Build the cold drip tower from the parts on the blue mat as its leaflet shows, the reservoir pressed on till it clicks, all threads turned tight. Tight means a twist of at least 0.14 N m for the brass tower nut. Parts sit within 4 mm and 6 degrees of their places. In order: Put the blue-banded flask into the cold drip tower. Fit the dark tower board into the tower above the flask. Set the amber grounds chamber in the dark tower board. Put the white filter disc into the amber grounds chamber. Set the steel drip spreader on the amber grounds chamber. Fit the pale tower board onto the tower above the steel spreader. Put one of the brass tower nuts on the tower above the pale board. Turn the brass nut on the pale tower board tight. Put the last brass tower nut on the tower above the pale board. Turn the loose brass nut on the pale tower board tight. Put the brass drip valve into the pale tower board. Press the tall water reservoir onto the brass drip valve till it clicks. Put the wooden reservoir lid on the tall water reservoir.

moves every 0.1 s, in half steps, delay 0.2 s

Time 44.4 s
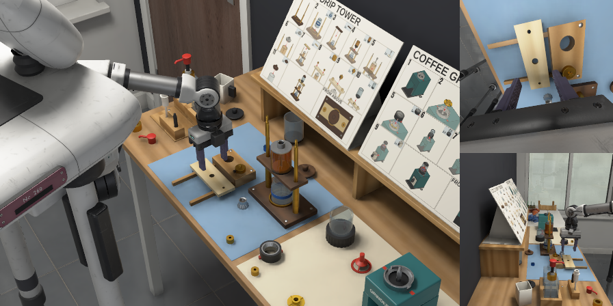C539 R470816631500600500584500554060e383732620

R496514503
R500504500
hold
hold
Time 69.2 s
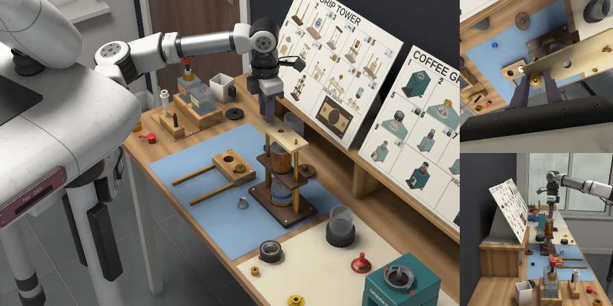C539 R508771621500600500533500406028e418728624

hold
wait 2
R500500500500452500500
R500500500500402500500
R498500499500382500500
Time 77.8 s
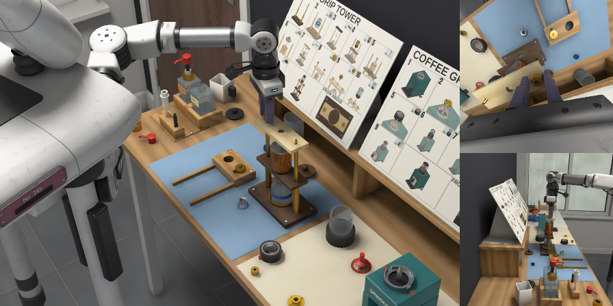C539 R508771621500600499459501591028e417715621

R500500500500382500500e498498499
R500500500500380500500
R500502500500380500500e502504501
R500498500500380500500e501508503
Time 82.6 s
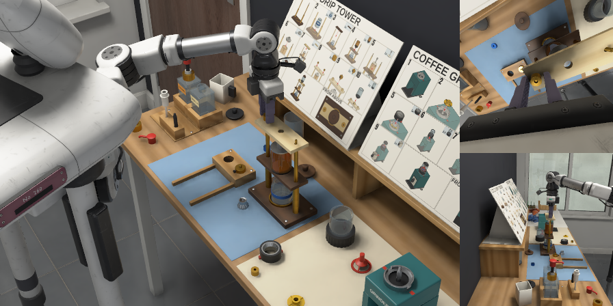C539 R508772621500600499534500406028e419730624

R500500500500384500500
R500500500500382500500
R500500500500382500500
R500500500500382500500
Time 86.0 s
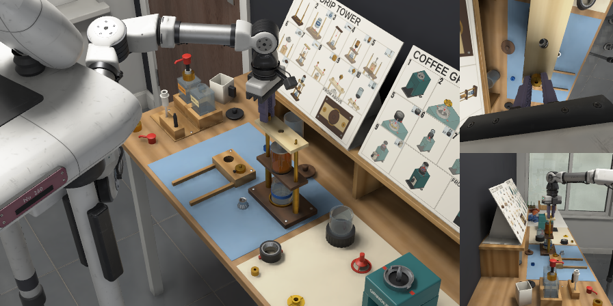C539 R508772621501600500434500425019e417709619

R500498500500620500500
R500498500500618500500
R500498500500618500500e503530508
R500498500500620500500
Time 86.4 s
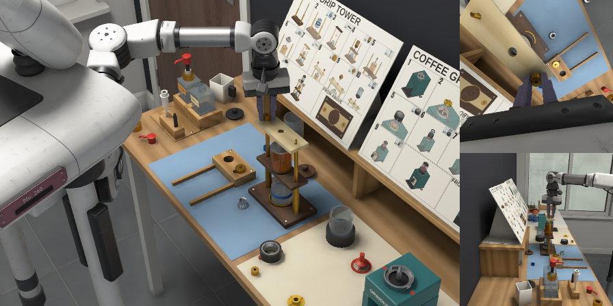C539 R508772621500600499400500503019e417715621

R500498500500620500500
R500498500500618500500
R500498500500618500500
R500498500501620498500
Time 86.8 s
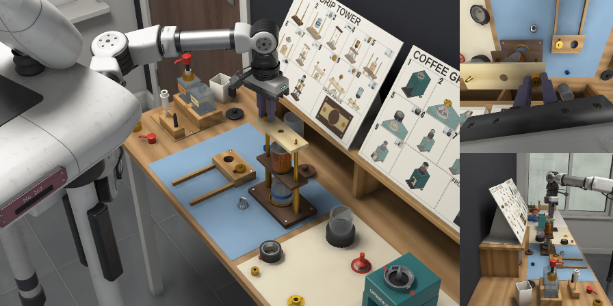C539 R508772621500600499438501579019e417721623

R501498498501620498500
R501498498500620500500
R501498498500620500500
R501498498500616500500
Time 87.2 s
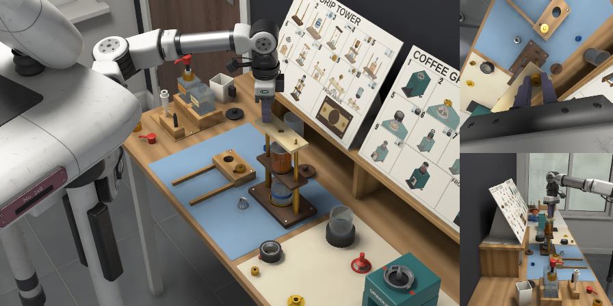C539 R508772621500600499521500598019e417725623

R501498498500604500500
R501498498500590500500
R501498498500576500500
R501498498500564500500e500498500
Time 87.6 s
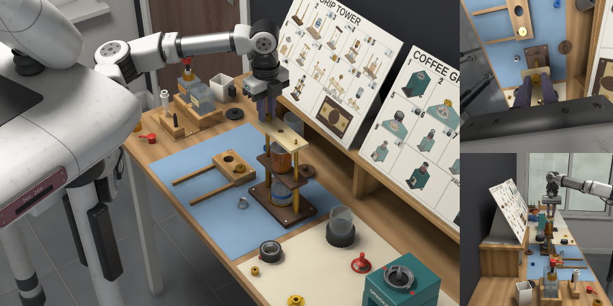C539 R508772621500600500587500550019e418727624

R499498497500558500500e496484498
R499498497500554500500
R500500500500480500500e502508501
hold
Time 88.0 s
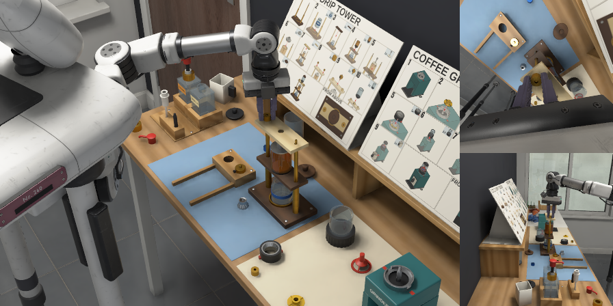C539 R508772621500600500600500502019e418727624

hold
R499500502500500500500
hold
R499500502500508500500
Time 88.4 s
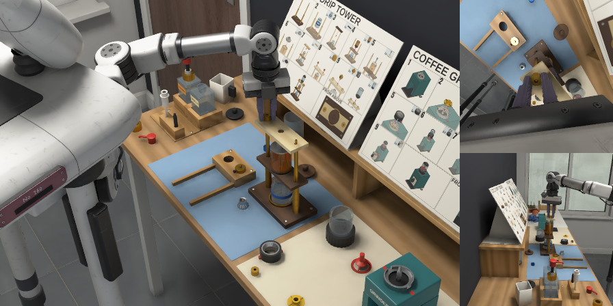C539 R508772621500600500599500511019e418728624

R501500503500522500500
R501500503500526500500
hold
hold
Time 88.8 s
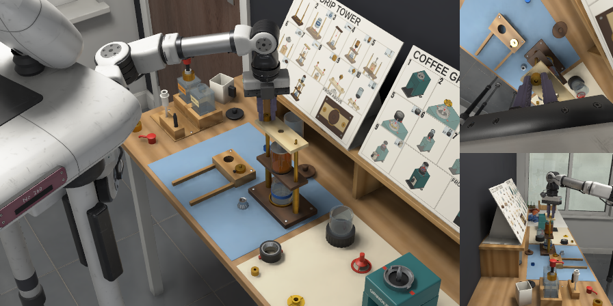C539 R508772621500600500600500501019e418728624

hold
R499500502500516500500
R499500502500530500500
R500500500500524500500
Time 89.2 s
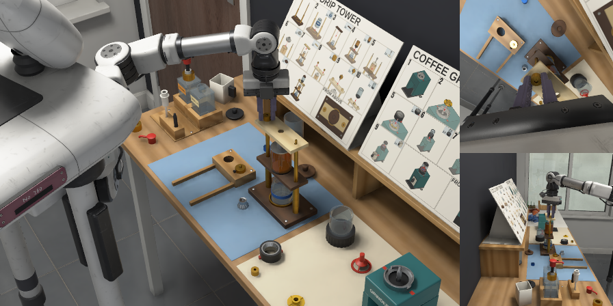C539 R508772621500600500600500496019e418728624

hold
hold
R500500500500516500500
R500500500500528500500
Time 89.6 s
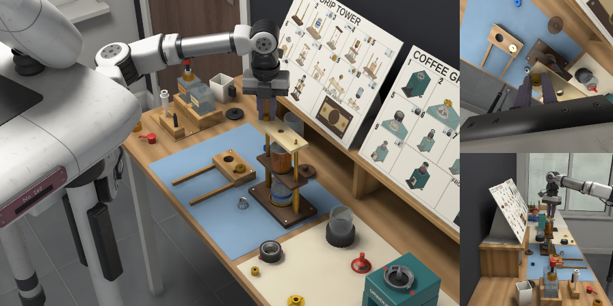C539 R508772621500600500599500483018e418729624

R500500500500522500500
hold
hold
R500500500500518500500
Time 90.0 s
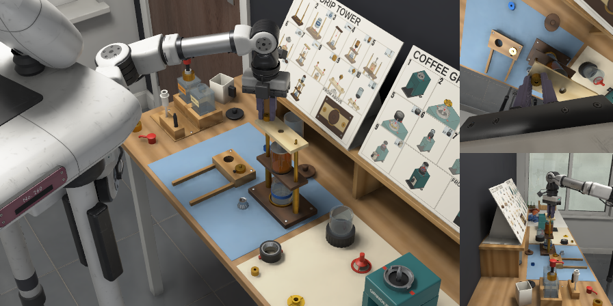C539 R508772621500600500595500470018e418729624

R500500500500530500500
R500500500500524500500
hold
hold
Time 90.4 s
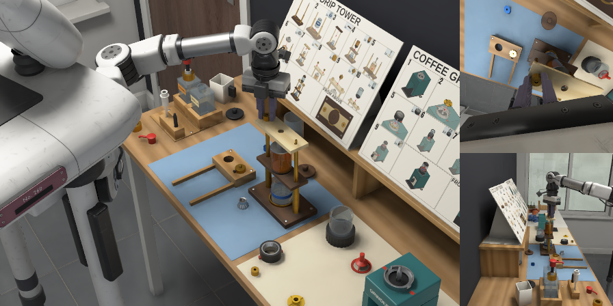C539 R508772621500600500591500459019e418729624

R500500500500502500510
hold
hold
hold
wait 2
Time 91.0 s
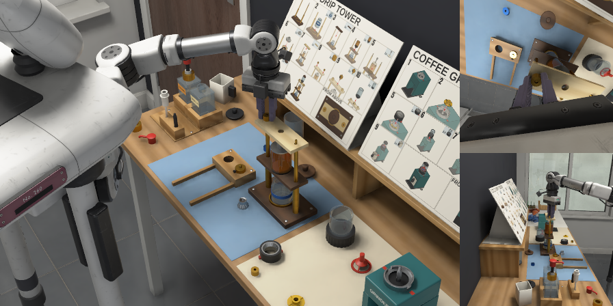C539 R508772621500600500590500457022e418729624

R500496500
R499482497e497474496
R496468491500496500500e492456494
R485466468500480500500e483458493
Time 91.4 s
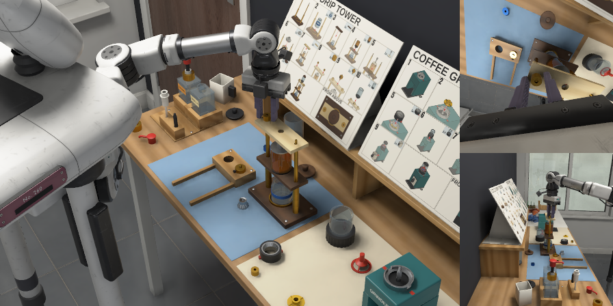C539 R508771621500600499590500456029e419729624

R475476440500464500500
R468496418500450500500
R467514407498438499503
R472532407498432499500
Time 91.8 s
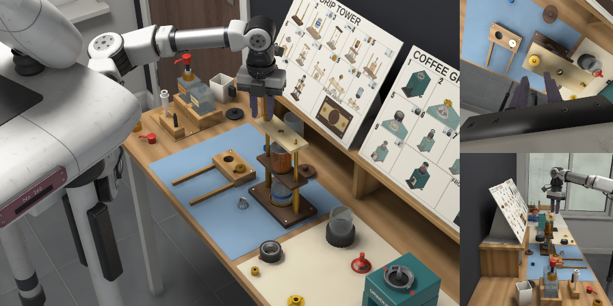C539 R504765612500600500596500474029e416721623

R478544412499432502504
R484554417499434502500
R489558422498434499500
R490562423498432499500
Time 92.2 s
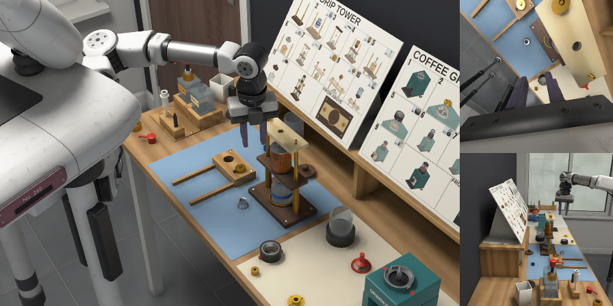C539 R498773593500600500598500522033e412719622

R493566422498430499500
R496568426500432500500
R497570428500434500503
R497572428498432499500
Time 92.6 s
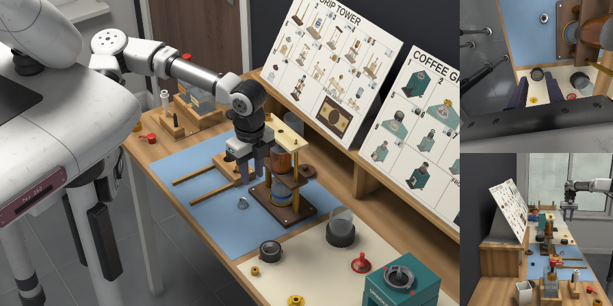C539 R496787576500600500575500566033e417718622

R497574427498432499500
R497578427498432499500
R498582429500434500500
R497584436500440500500
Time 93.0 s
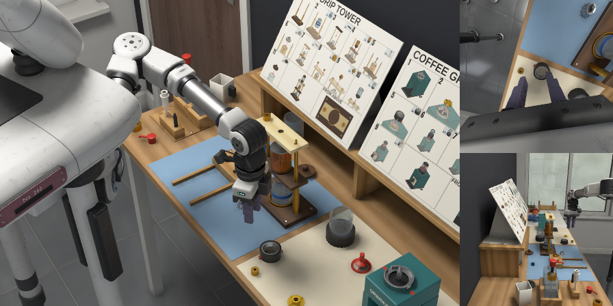C539 R495802561500600500534500594036e429721621

R499580445500448500500
R501566464498466499500
R500548482498484499500
R498524495500494500500
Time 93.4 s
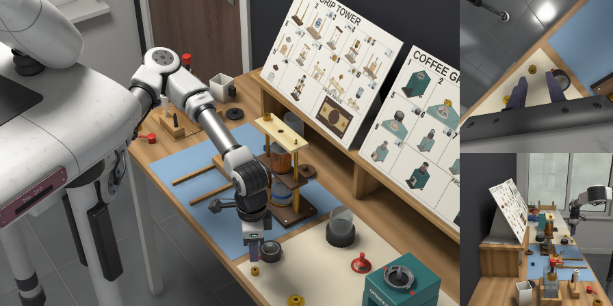C539 R495820548500600499494500600036e444730619

hold
R500500500
hold
R502502501
R502516501
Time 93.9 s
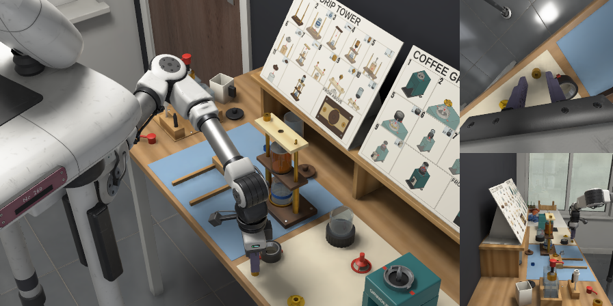C539 R495824546500600499490501599036e447735618

R503532499
R503536499
R502530501
R500518500
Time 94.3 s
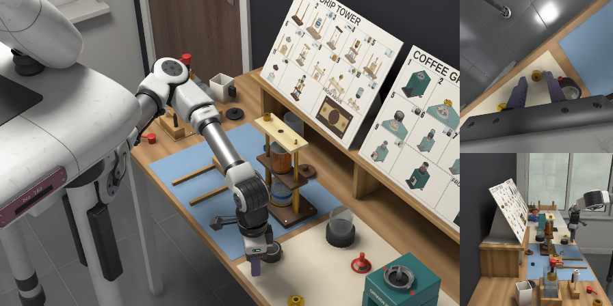C539 R495829546500600499490501599036e448737618

hold
hold
R500500500500500500465
hold
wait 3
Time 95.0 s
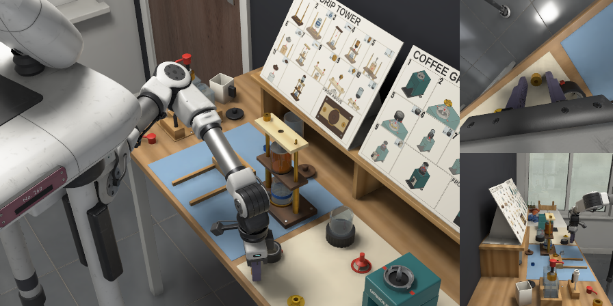C539 R495832546500600499490501599036e449740617

hold
hold
hold
R499478502
R501452503500496500500
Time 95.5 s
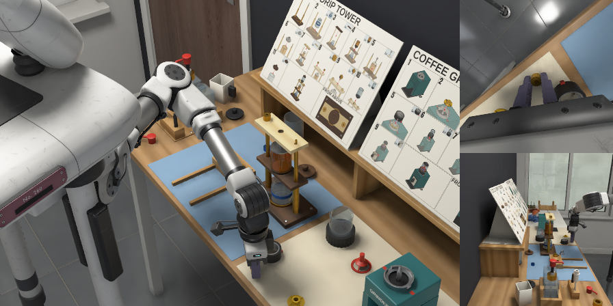C539 R495832546500600499490501599018e449740617

R508420511500482500500
R514398521500464500500
R521388533500448500500
R525388542500436500500
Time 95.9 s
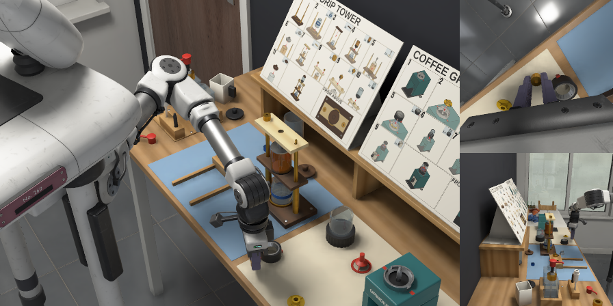C539 R496823548500600499484501599018e447734618

R532398548499428502500
R534408551499426502500
R536416552500428500500
R534422551500428500500e480462494
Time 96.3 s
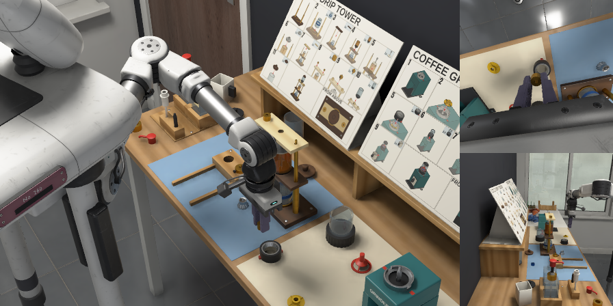C539 R501799556500600499443501582018e439722619

R534426551500428500500
R534428551500428500500e488466492
R534432551500428500500e496490498
R533438553500430500500e501494498
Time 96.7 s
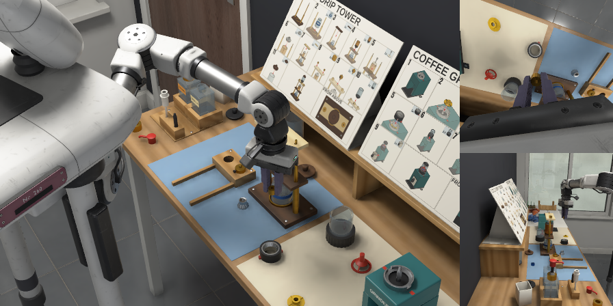C539 R509782567500600499409501541018e434713618

R533446558500430500500e501486494
R533454562502428501500e505500498
R533468567502428501500e509506500
R531484570500432500500e508498497
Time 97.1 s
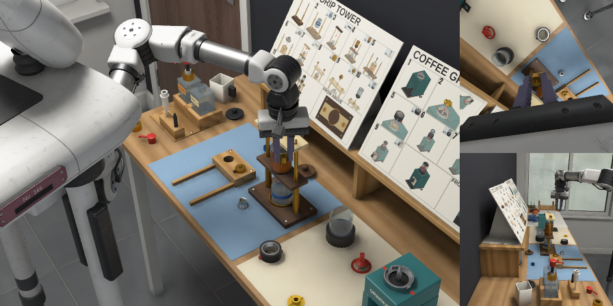C539 R516769579500600499401500489018e433710617

R525504560500446500500e505498498
R516516542502464501500
R510516521503482499500
R503506506
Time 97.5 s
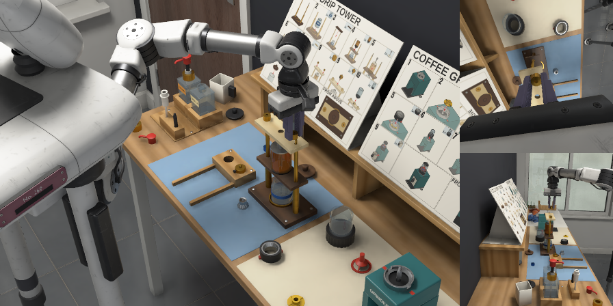C539 R523765592500600499417499444018e435710617

hold
hold
hold
R501504498
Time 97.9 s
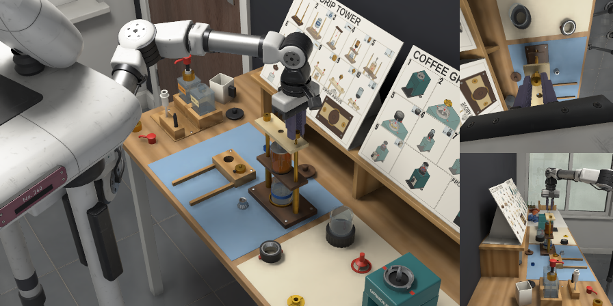C539 R524767595501600500422500438018e435711617

R499508497
R498512499
R500512500
R500510500
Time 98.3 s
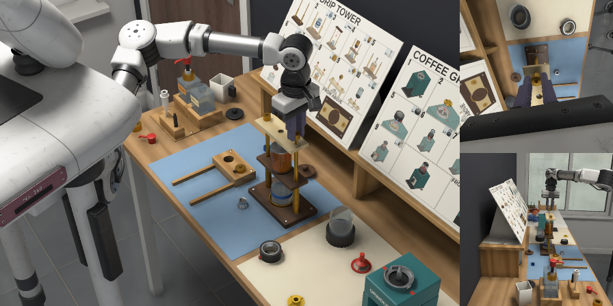C539 R524768595500600500422500438018e435711617

R501510498
R500510500
R500512500
hold
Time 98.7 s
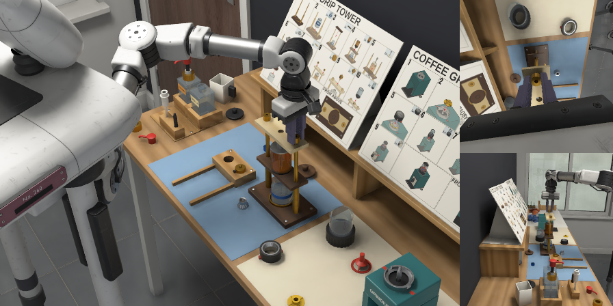C539 R524770595501600500422500438018e435712617

hold
R498502499499548502500
R498502499499598502500
R498502499500618500500
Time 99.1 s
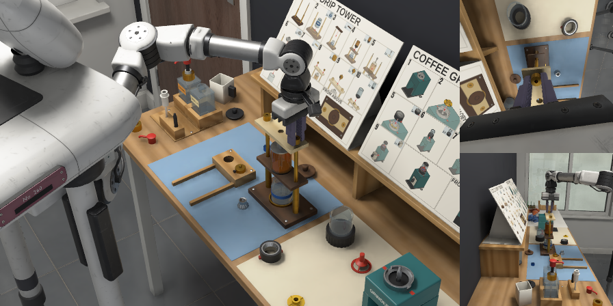C539 R524771595501600500420500441018e436712618

R498502499500618500500
R498502499499618502500
R498502499500620500500e503532506
R498502499500620500500
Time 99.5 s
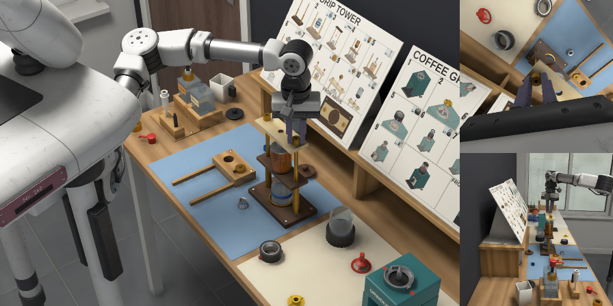C539 R524771595501600500402501521018e436717619

R498502499500618500500
R498502499500618500500
R497504501502620501500
R497504501500620500500
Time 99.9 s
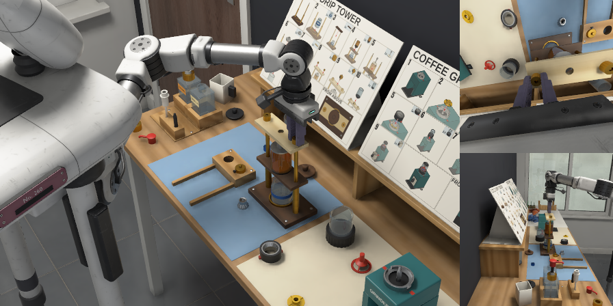C539 R524771595501600500453501588018e437722620

R497504501500620500500
R497504501502618501500
R497504501502618501500
R497504501501620503500
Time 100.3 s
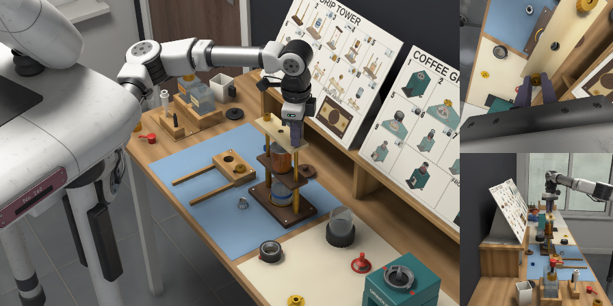C539 R524771595501600499537500593018e437726620

R497504501502620501500e498490499
R497504501500618500500
R497504501502618501500
R497504501502620501500
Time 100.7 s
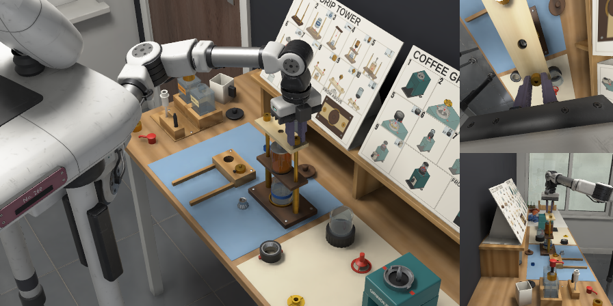C539 R524771595501600499595499531018e438727620

R497504501500620500500
R499504502500620500500e498490499
R499504502502618501500
R499504502502618501500
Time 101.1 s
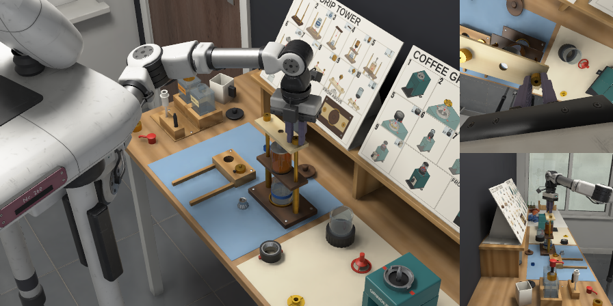C539 R524771595501600499585499448018e438729621

R499504502500612500510
R499504502500582500500
R499504502500548500500
R500502500500522500500
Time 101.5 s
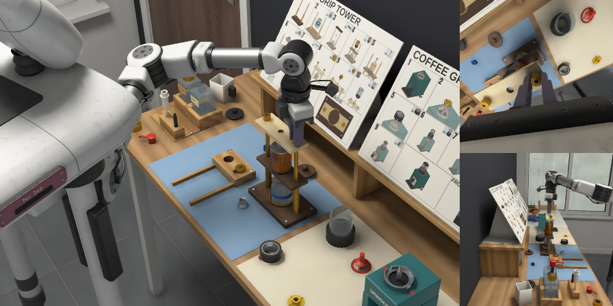C539 R524771595501600499520499402019e438728621

hold
hold
hold
hold
hold
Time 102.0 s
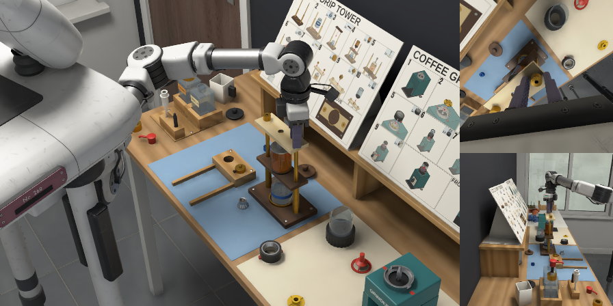C539 R524772595500600499505499400028e438729621

R500500500500450500500
R500500500500400500500
R500498500500380500500
R500498500500380500500
R500500500500380500500
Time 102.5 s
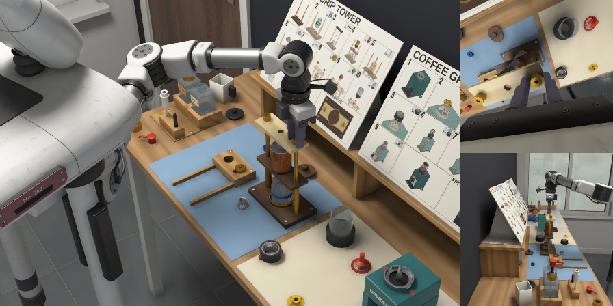C539 R524772595500600499550499413028e438728621

R500500500500380500500
R500500500500380500500
R500500500498380499500
R500500500498380499500
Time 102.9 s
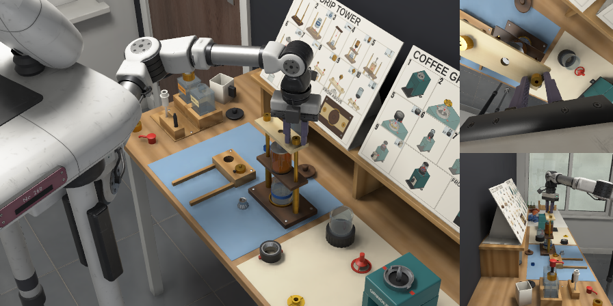C539 R524771595500600500599500483028e437724620

R499500502500378500500
R500498500500378500500
R500498500500380500500
R500500500500380500500
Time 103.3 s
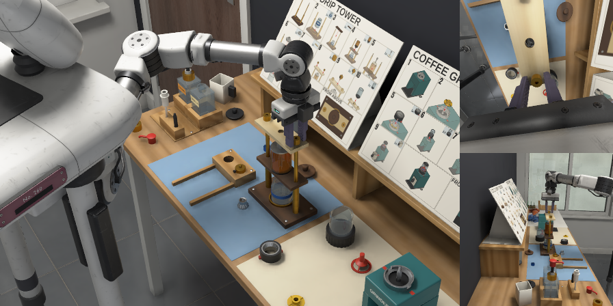C539 R524771595500600500575500567028e436719619

R500500500498380499500
R500500500498380499500
R500498500500380500500e499478493
R500500500500380500500e503498499
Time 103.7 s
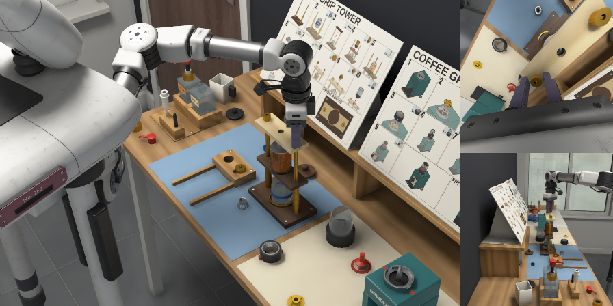C539 R524771595500600499496501600028e436713618

R500500500500380500500
R500500500500380500500e499504502
R500498500500380500500e499506502
R501500498500380500500
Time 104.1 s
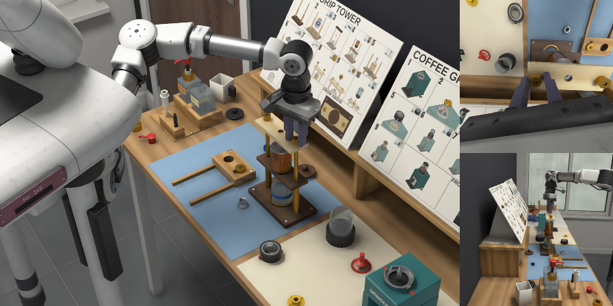C539 R524771595500600500420500560028e435711617

R500500500500378500500e500500500
R500498500500378500500e499504502
R500500500500386500488
R500500500500418500500
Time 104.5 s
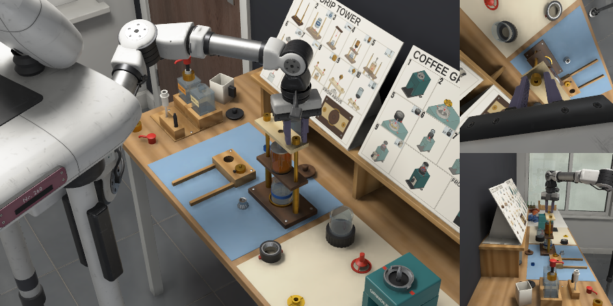C539 R524771595500600500403500475028e435710617

R500500500500454500500
R499500502500480500500
hold
hold
